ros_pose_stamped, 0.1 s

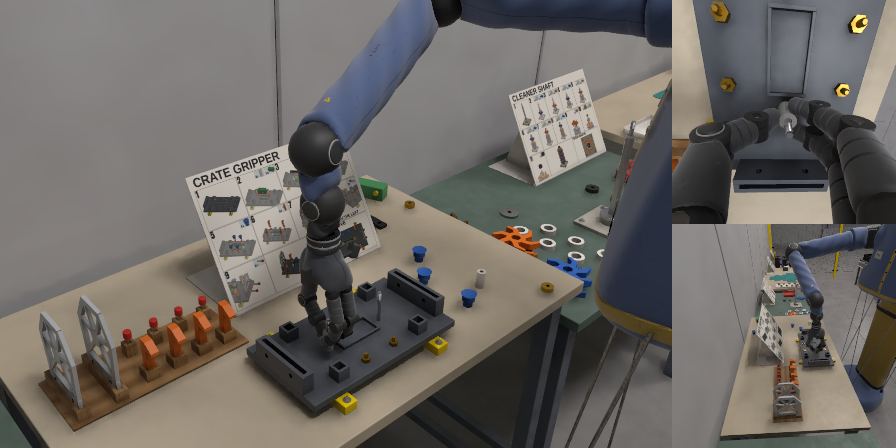R 619 91 75, -5 2 -100, -96 27 5, 5, tips 0 -14 175, 15 13 177, -15 13 177. Base. Camera 36 977 919, 47 -73 -50, -84 -55 1
pose: {position: {x: 0.6193, y: 0.0912, z: 0.0749}, orientation: {x: 0.604, y: -0.796, z: -0.023, w: 0.015}}
gripper: {position: 0.0051}
thumb: {thumb_x: 0.0000, thumb_y: -0.0143, thumb_z: 0.1749}
index: {index_x: 0.0152, index_y: 0.0134, index_z: 0.1772}
middle: {middle_x: -0.0152, middle_y: 0.0132, middle_z: 0.1770}
base: {forward: 0.0000, left: 0.0000, turn_left: 0.000}

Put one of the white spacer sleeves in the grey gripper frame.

pose: {position: {x: 0.6197, y: 0.0913, z: 0.0749}, orientation: {x: 0.604, y: -0.796, z: -0.022, w: 0.015}}
gripper: {position: 0.0000}
thumb: {thumb_x: 0.0000, thumb_y: -0.0149, thumb_z: 0.1749}
middle: {middle_x: -0.0152, middle_y: 0.0133, middle_z: 0.1770}
